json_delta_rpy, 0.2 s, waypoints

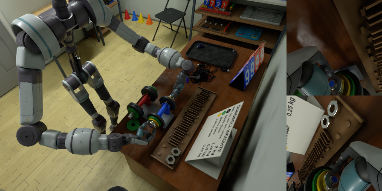R 613 -72 88, -1 100 0, 61 0 -80, 25, tips 19 26 153, 25 88 154, 9 54 81. L 613 196 88, 0 -100 -1, 26 -1 97, 26, tips 21 -26 153, 22 -89 154, 9 -56 78. Base. Camera 990 -550 1090, -42 50 -75, 82 56 -9

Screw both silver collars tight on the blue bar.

{"right": {"position": {"x": 1.0, "y": 0.1, "z": 0.7}, "rotation": {"roll": -0.9, "pitch": 13.0, "yaw": -0.1}, "grip": 0.08, "thumb": {"thumb_x": 9.0, "thumb_y": 38.0, "thumb_z": -12.0}, "index": {"index_x": 3.9, "index_y": -36.6, "index_z": -13.2}, "middle": {"middle_x": 0.0, "middle_y": 2.0, "middle_z": -2.0}}, "left": {"position": {"x": 0.1, "y": -1.0, "z": 0.1}, "rotation": {"roll": 0.0, "pitch": -10.6, "yaw": 0.0}, "grip": 0.09, "thumb": {"thumb_x": 3.8, "thumb_y": -39.4, "thumb_z": -13.0}, "index": {"index_x": 6.6, "index_y": 38.7, "index_z": -13.9}, "middle": {"middle_x": 0.0, "middle_y": -0.1, "middle_z": -0.1}}, "base": {"forward": -0.1, "left": 0.0, "turn_left": 0.0}}
